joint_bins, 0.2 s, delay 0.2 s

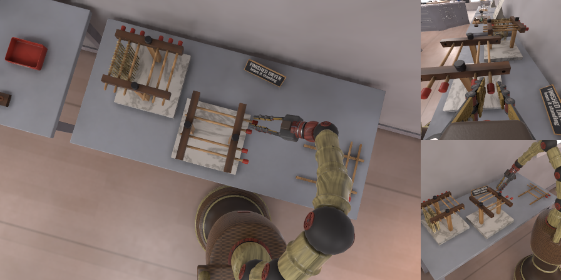R joints 26 23 21 98 -121 -66 42, 603 -36 246, 24 76 -61, 95 -30 0, 28. Torso joints 226. Base. Camera 447 162 1412, 7 0 -100, -1 -100 0

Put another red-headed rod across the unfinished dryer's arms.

142 123 128 132 126 126 128 54 128 128 128 128
